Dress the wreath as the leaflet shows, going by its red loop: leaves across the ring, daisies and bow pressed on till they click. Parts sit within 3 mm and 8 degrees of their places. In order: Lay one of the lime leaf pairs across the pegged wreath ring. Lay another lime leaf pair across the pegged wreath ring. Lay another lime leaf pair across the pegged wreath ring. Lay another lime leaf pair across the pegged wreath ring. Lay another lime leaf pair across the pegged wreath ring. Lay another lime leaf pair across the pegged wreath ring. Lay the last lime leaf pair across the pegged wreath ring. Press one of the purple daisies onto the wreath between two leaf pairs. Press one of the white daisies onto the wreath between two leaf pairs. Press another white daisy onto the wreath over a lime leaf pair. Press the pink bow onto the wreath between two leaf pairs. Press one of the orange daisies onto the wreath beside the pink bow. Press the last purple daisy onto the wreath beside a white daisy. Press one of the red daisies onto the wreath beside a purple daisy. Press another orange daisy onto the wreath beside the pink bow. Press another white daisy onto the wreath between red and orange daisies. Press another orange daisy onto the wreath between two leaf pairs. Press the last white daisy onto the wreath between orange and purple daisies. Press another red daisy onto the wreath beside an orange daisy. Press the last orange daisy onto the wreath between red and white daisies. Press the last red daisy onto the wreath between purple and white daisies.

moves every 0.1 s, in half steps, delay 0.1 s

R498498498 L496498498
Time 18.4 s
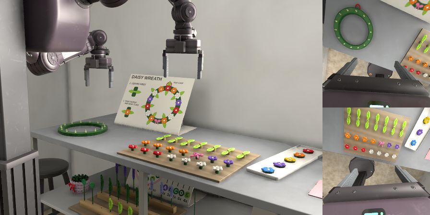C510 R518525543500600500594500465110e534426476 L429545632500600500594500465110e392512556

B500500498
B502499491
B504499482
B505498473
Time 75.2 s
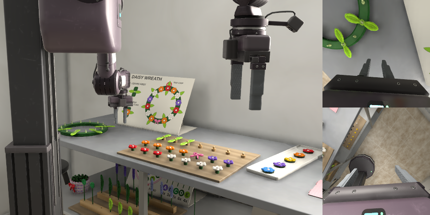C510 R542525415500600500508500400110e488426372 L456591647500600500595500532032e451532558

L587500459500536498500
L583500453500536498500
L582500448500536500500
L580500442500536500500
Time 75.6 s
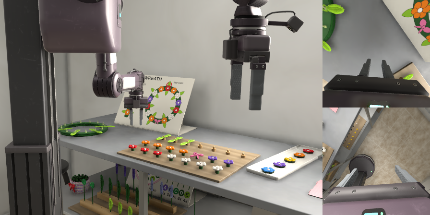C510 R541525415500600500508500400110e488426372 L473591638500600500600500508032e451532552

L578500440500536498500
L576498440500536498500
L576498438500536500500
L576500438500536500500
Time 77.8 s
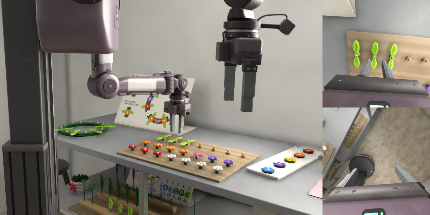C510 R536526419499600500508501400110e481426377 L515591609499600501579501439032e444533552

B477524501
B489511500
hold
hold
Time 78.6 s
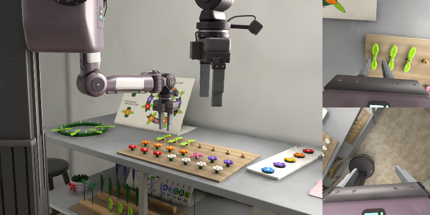C510 R526525429500600500508500400110e471426386 L504591619500600500579500439032e434533561

hold
hold
hold
hold
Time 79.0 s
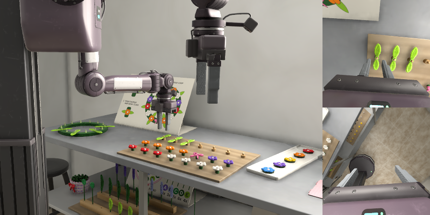C510 R525525429500600500509500400110e471426387 L503591619500600500579500439032e434533562

hold
hold
hold
hold
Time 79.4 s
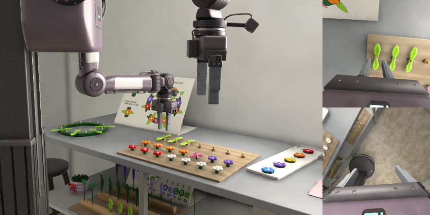C510 R525525429500600500509500400110e471426387 L503591619500600500579500439032e434533561

hold
L498510500
L496520500500502500500
L496528500
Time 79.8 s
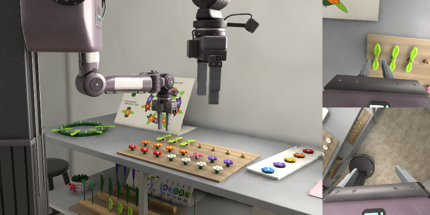C510 R525525429500600500509500400110e471426387 L503593619500600500579500439032e434533561

L498530500
L500526500
L500518500
L498510500
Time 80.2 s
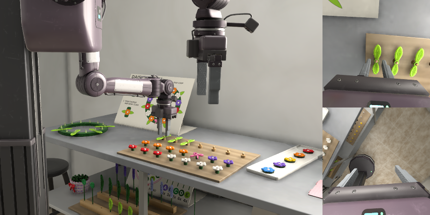C510 R525525429500600500509500400110e471426387 L503599619500600500579500438032e435533561

L498506500
hold
hold
L498498500500500500478
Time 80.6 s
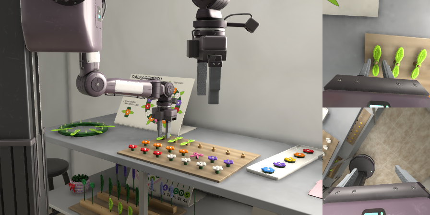C510 R525525429500600500509500400110e471426387 L503600619500600500579500438032e435533561

hold
hold
L498500502
hold
hold
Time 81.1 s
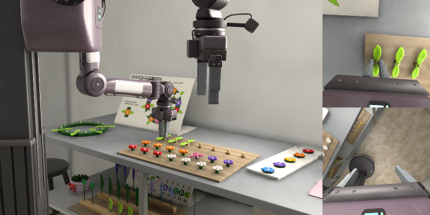C510 R525525429500600500509500400110e471426387 L503600619500600500579500438015e435533561

hold
L498500500500500500493
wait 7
L496500502
hold
hold
L498488502
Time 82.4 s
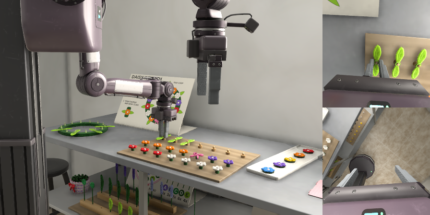C510 R525525429500600500509500400110e471426387 L503600619500600500579500438015e435533561

L498474502
L496462504
L490460506500498500500
L476472515500494500500
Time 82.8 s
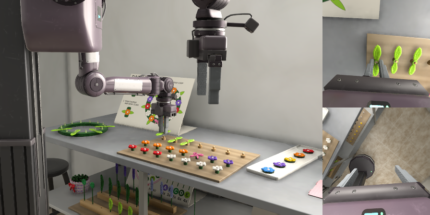C510 R525525429500600500509500400110e471426387 L502593620500600500579500439015e433533561

L457486525500490500500
L435496540500484500500
L418500552500478500500
L412498557500476500500
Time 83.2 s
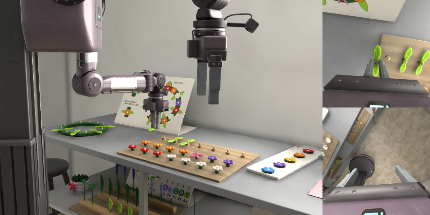C510 R525525429500600500509500400110e471426387 L489591628500600500586500449015e431533559

L410500557500478500500
L410500557500478500500
L410500555500478500500
L410500555500476500500
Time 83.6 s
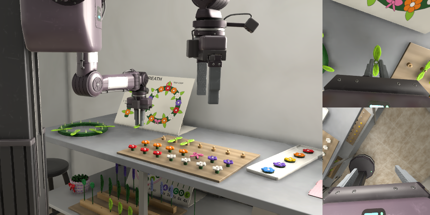C510 R525525429500600500509500400110e471426387 L470591641500600500593499464015e432533559

L410498557500476502500
L410498557502478502500
L410500557502478500500
L410500557500478500500
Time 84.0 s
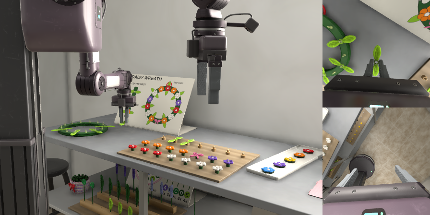C510 R525525429500600500509500400110e471426387 L451591653500600500598500481015e434533565

L410498557500476500500
L410498555500476502500
L410498555500478502500
L410498555502478500500
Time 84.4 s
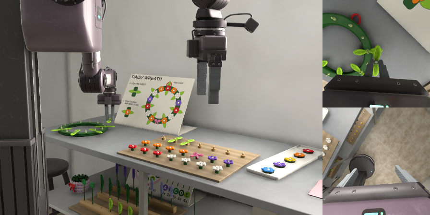C510 R525525429500600500509500400110e471426387 L431591666500600499600500499015e433531577

L410498555502476500500
L410498555500476502500
L410498555500478502500
L410498555502478500500
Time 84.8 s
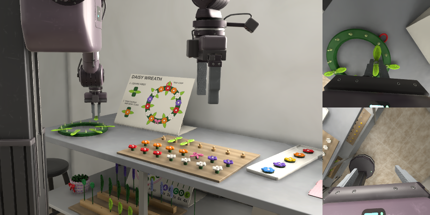C510 R525525430500600500509500400110e471426387 L412591679500600499599500517015e428526591

L412498553502478500500
L425498546502480500500
L441498536502486502500
L461498523500490502500
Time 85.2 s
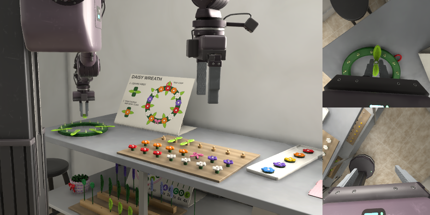C510 R525525430500600500509500400110e471426387 L397591688501600500595500530015e423519603

L476498511500494500500
L488498504
hold
hold
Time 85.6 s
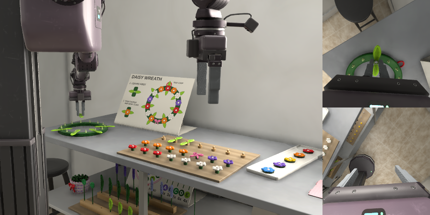C510 R525525430500600500509500400110e472426387 L393591691500600500594500533015e420514608

hold
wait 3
L500496496
hold
hold
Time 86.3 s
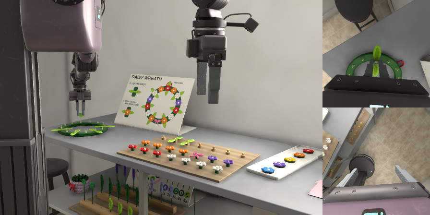C510 R525525430500600500509500400110e472426387 L393591691500600500594500533015e420515608

hold
L498508498
L498520496
L498526496
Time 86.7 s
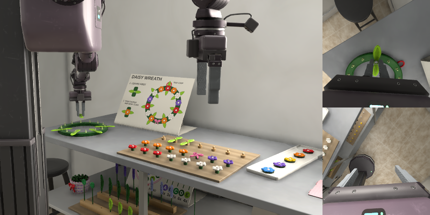C510 R525525430500600500509500400110e472426387 L393593691500600500594500533015e420514608

L498528498
L498524500
L498518498
L498514498
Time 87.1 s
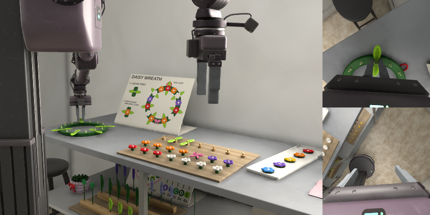C510 R525525430500600500509500400110e472426387 L393599691500600500594500533015e419512611

L498510498
hold
hold
hold
L498500498500500500514
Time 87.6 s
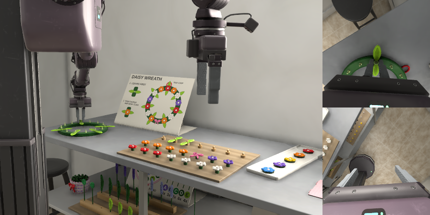C510 R525525430500600500509500400110e472426387 L393600691500600500594500533015e419511611

L498500498500500500510
hold
hold
hold
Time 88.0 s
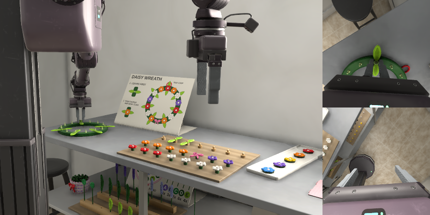C510 R525525430500600500509500400110e472426387 L393601691500600500594500533025e419511612

hold
L500490500
L500478500
L500468496
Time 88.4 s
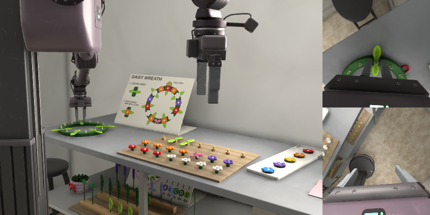C510 R525525430500600500509500400110e472426387 L393599691500600500594500533025e419512610

L502460494
L514464488500504500507
L531474477500508500500
L553486462500512500500
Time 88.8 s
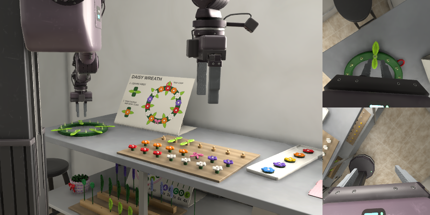C510 R525525430500600500509500400110e472426387 L395592689500600500595500531025e421516606

L576494448500516500500
L588500441500518500500
L592500437500518498500
L592500437498520498500
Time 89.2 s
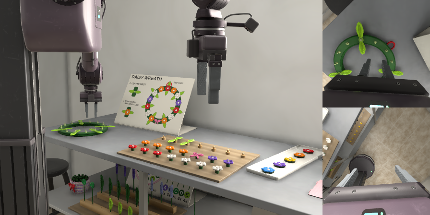C510 R525525430500600500509500400110e472426387 L412591678499600501598501520032e428526591

L592500437498520500500
L592502439500520500500
L590502439500520498500
L590500439498520498500
